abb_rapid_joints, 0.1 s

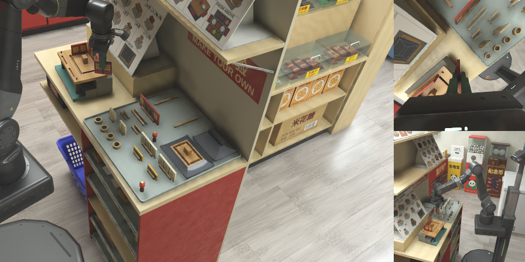R joints -20 32 82 0 66 69, 547 107 185, 0 -1 -100, -75 -66 0, 7. Torso joints 487. Base. Camera -240 -1009 1179, 57 44 -69, 70 -70 12
MoveAbsJ [-20.0,31.6,82.1,-0.4,66.1,69.1], vmax, fine, tool0;
g_MoveTo 6.9;
Set_torso [487.0];
Set_base [0.0,0.0,0.0];

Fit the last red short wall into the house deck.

MoveAbsJ [-24.2,31.9,78.5,-0.1,69.4,63.7], vmax, fine, tool0;
g_MoveTo 0.0;
